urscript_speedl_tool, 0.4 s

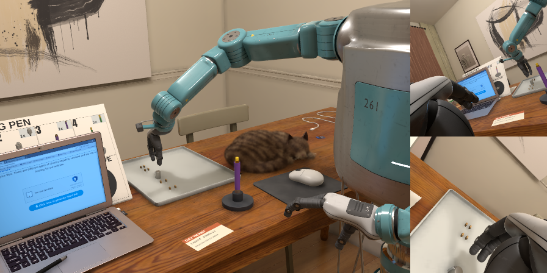R -173 461 1202, 0 100 0, -37 0 93, 30, tips 15 24 124, 23 69 126, 6 69 125. L 202 422 693, -39 74 54, 78 58 -23, 96, tips 15 12 123, 21 -106 124, 4 -106 125. Base. Camera 535, -1 31 95, 100 4 0

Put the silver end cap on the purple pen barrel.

speedl(in_tool([0.003, 0.002, 0.079, -0.01, 0.02, 0.00]), a=5) # right
rq_move(175) # right
set_thumb([0.000, 0.000, 0.000]) # right
set_index([0.000, 0.000, 0.000]) # right
set_middle([0.000, 0.000, 0.000]) # right
speedl(in_tool([0.000, 0.000, 0.000, 0.00, 0.00, 0.00]), a=5) # left
rq_move(0) # left
set_thumb([0.000, 0.000, 0.000]) # left
set_index([0.000, 0.000, 0.000]) # left
set_middle([0.000, 0.000, 0.000]) # left
set_base([0.000, 0.000, 0.000])
